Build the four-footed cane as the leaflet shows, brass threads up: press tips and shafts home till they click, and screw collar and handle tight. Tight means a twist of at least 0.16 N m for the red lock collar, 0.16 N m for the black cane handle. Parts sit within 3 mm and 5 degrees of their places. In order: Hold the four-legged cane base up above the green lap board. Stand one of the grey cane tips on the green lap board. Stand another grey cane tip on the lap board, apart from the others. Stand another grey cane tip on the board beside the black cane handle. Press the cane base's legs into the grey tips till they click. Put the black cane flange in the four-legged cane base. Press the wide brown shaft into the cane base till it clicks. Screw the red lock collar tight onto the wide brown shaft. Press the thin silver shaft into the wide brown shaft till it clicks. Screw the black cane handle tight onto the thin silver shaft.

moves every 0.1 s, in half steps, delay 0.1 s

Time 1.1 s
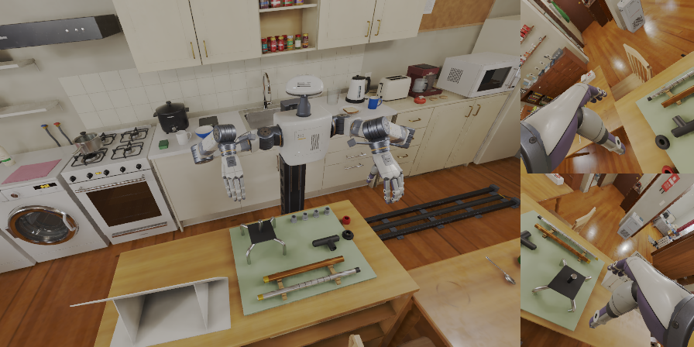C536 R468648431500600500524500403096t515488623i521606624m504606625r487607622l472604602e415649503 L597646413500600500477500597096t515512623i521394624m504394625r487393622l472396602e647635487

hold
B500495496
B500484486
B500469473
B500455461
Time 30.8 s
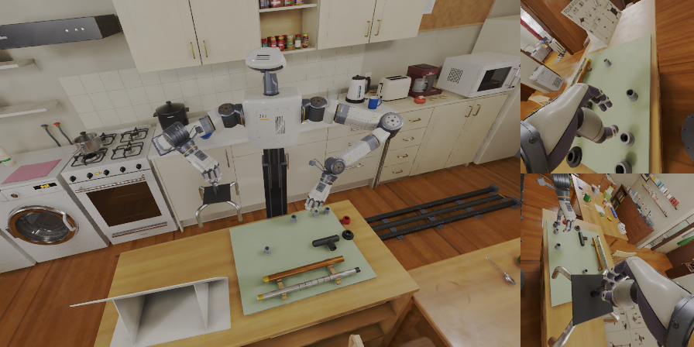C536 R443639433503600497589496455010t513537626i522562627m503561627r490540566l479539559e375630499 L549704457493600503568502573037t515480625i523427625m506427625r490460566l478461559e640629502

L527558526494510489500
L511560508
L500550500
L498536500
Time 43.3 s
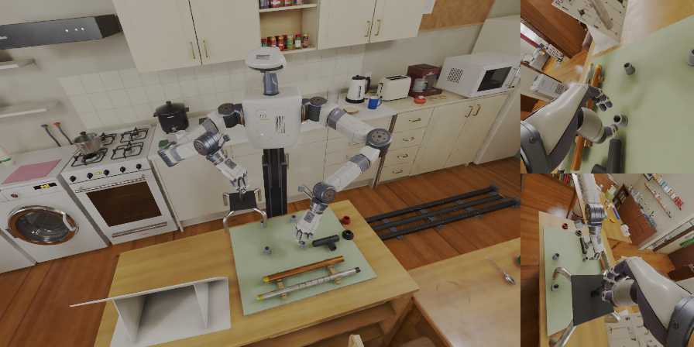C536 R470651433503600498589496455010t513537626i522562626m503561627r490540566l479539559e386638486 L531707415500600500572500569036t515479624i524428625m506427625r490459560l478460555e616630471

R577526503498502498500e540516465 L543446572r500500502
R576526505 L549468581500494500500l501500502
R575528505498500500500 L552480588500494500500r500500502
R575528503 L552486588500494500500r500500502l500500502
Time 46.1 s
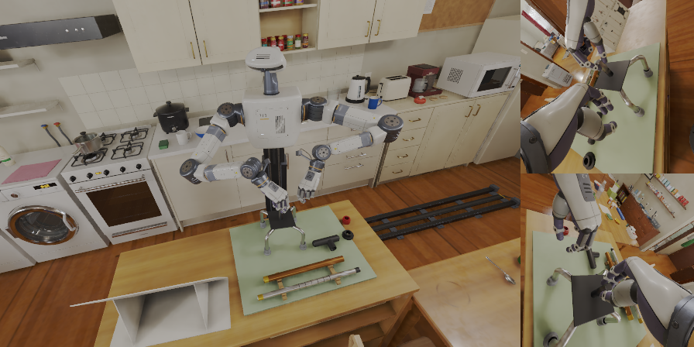C536 R507681433505600497588494453010t512537625i522562626m502561627r490540566l479539559e409655474 L537687454500600500561500579020t515472624i524437625m506437625r490460566l479460559e633625489

Li500504500m500505500
Lt500503500i500504500m500505500
Li500504500m500505500
Li500504500m500505500
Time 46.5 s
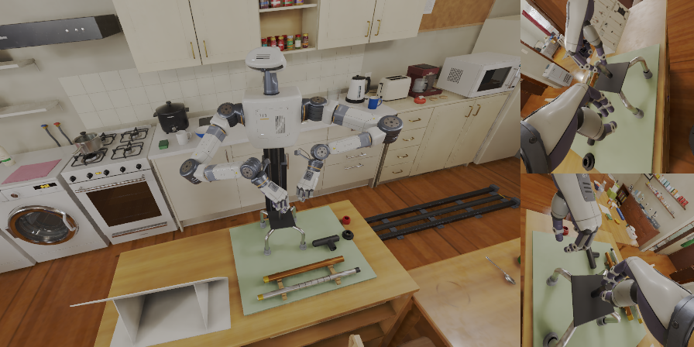C536 R507681433505600497588494453010t512537625i522562626m502561626r490540566l479539559e409655474 L536687454500600500561500579015t515472624i524441625m506442625r490460566l479460559e632625488

L499502496i500504500m500505500
Li500504500m500504500
Li500504500
Lt500496500i500501500
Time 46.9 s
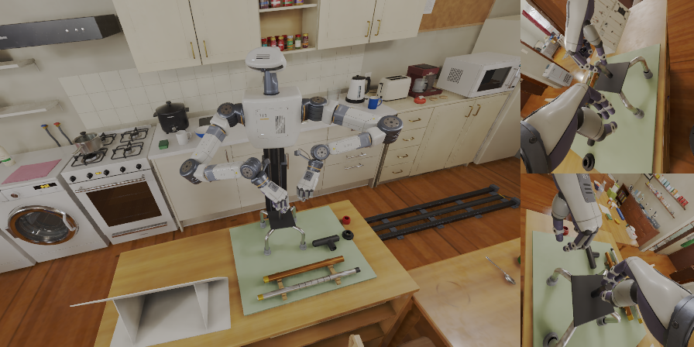C536 R507681433505600497588494453010t512537625i522562626m502561626r490540566l479539559e409655474 L536687453500600500561500579011t515473624i524446625m506448625r490460566l479460559e632626488

Lt500491499i499502499m500503499r500499498l500500499
Lt500494500i500502500m500501500r499500500l500501500
Lt500495500
R500508500 Lt500497501r500500501
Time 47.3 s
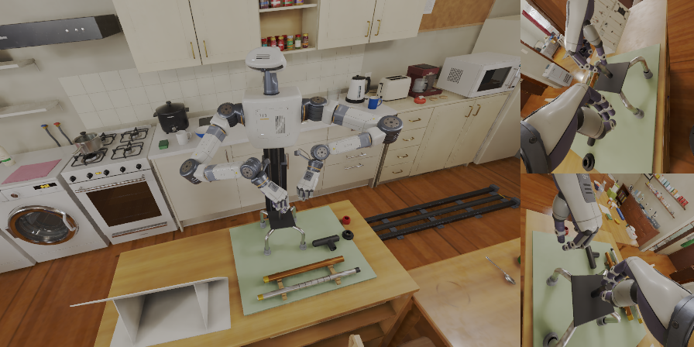C536 R507681433505600497588494453010t512537625i522562626m502561626r490540566l479539559e409655474 L536687453500600500561500579002t515466624i523449625m506451625r490460565l478461559e632626488

R500502500 Lt500496500m500499500
R498496500 Lt500495500
R498492500 Lt500494500
R500488500
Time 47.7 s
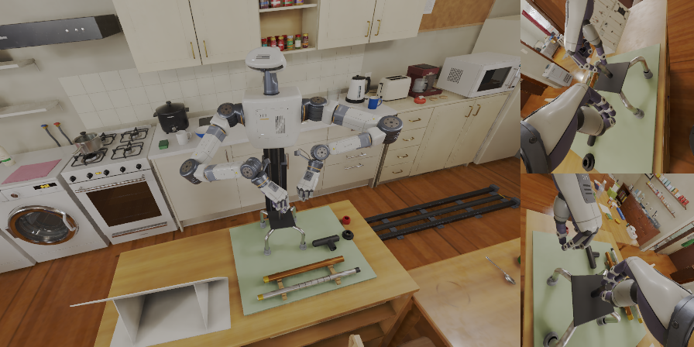C536 R507681433505600497588495453010t512537625i522562626m502561627r490540566l479539559e409655474 L536687453500600500561500579000t515462624i524450625m506450625r490460566l478461559e632626488

Lt500498500
R502490502 Lt500494498i499503499m500503499r500500499l501499499
R500494502 Lt501489496i498506498m499506498r500500497l501499498
Lt501486494i498507497m499507496l501499497
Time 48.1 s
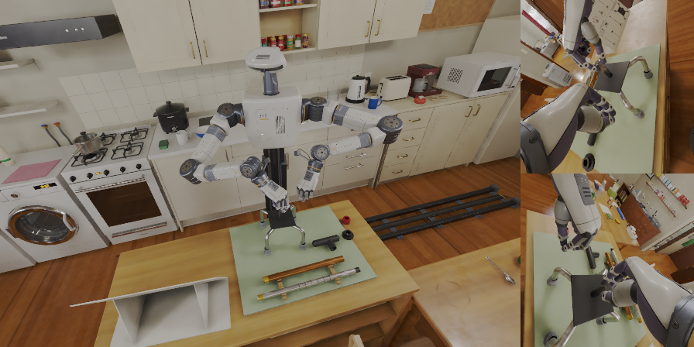C536 R507680433505600498588495453010t512537625i522562626m502562627r490540566l479539559e410655473 L536687453500600500561500579000t515459625i524449625m506449625r490460566l478461559e632626488

R498496500 Lt500496498i499503499m500502499r500500497
R496492499503500496500 Lt500498499i500502499r500500497l500500498
R493490496 Lr500500497l500500498
R495494497503502496500 Lr500499498
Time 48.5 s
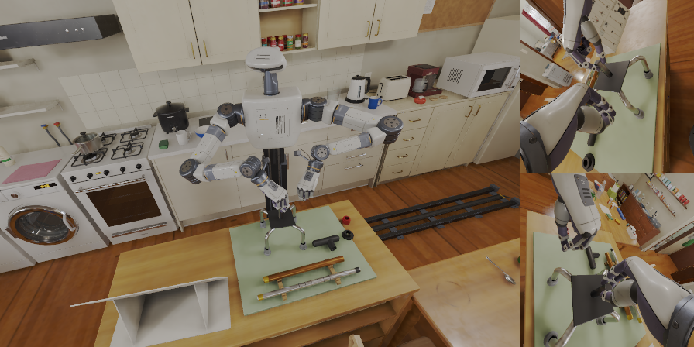C536 R507680433505600498588494453010t512537625i522562626m502562627r490540566l479539559e409655474 L536687453500600500561500579000t515459624i523450625m506451625r490460562l479460556e632626488

R498498500 Ll500499499
R500502502500500500500
R500502500
hold
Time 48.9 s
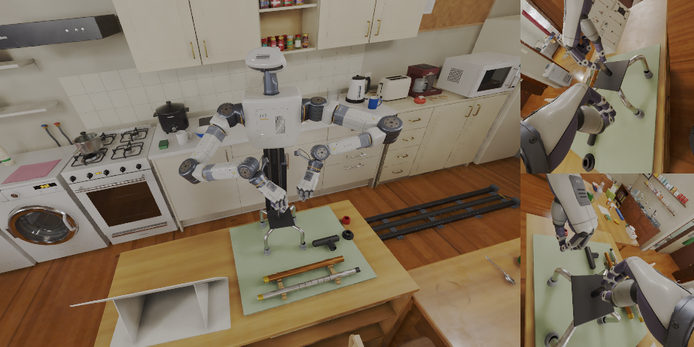C536 R506680432507600499588494452010t512537625i522562626m502562627r490540566l479539559e408655474 L536687453500600500561500579000t515459624i524450625m506451625r490459560l479460555e632626488

R500498500
R502498500
R504498501
R504498501
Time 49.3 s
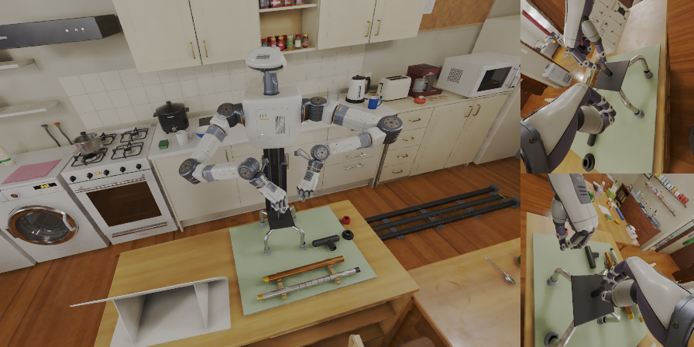C536 R506680432506600499588494452010t512537625i522562626m502562627r490540566l479539559e409655474 L536687453500600500561500579000t515459624i524450625m506451625r490459560l479459555e632626488

R502500500
R502500502
R502500502498500500500
R500500502
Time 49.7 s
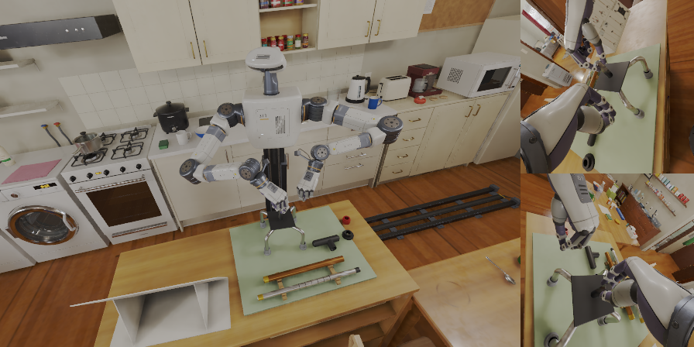C536 R507681432506600499588494452010t512537625i522562626m502562627r490540566l479539559e409655474 L536687453500600500561500579000t515459624i524450625m506451625r490459560l479459555e632626488

R499502504498500502500
R501504504
R503506505497500504500
R501508504
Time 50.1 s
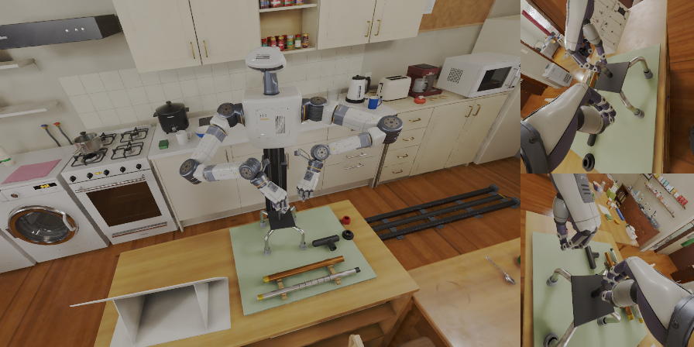C536 R507681433506600498588494453010t512537625i522562626m502562627r490540566l479539559e409655474 L536687453500600500561500579000t515459624i524450625m506451625r490459560l479459555e632626488

R500510502
hold
hold
R498502498
R498496498
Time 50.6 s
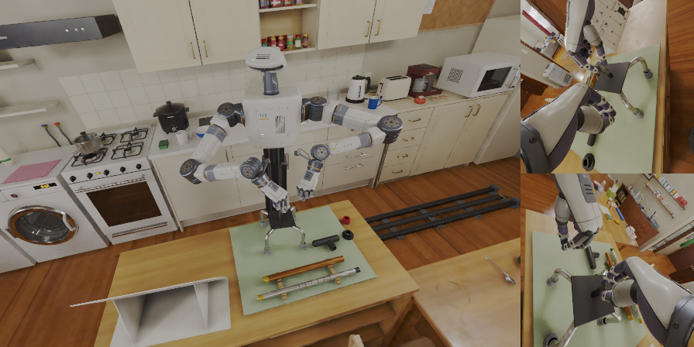C536 R508681433505600496588494453010t512537625i522562626m502561627r490540566l479539559e409656474 L536687453500600500561500579000t515459624i524450625m506451625r490459560l479459555e632626488

R498492498502500500500
R500488500
R500488500
hold
